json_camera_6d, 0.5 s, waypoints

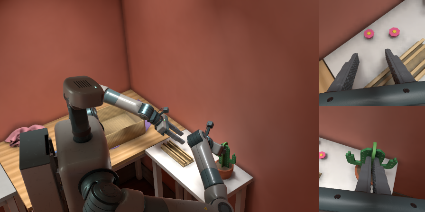R 294 210 1832, 53 27 81, 73 34 -59, 5. L 119 171 2108, 73 55 41, 5 55 -83, 61. Base. Camera 1372, -6 -83 -55
{"right": {"position": [0.294, 0.210, 1.832], "rotation": [0.435, -0.900, 0.014, 0.731, 0.344, -0.589], "gripper": 0.005}, "left": {"position": [0.119, 0.171, 2.108], "rotation": [0.684, -0.629, -0.370, 0.054, 0.550, -0.833], "gripper": 0.061}, "base": [0.000, 0.000, 0.000]}

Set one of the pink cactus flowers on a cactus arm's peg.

{"right": {"position": [0.291, 0.211, 1.829], "rotation": [0.435, -0.900, 0.014, 0.731, 0.344, -0.590], "gripper": 0.036}, "left": {"position": [0.123, 0.171, 2.108], "rotation": [0.681, -0.632, -0.370, 0.059, 0.551, -0.832], "gripper": 0.061}, "base": [0.000, 0.000, 0.000]}
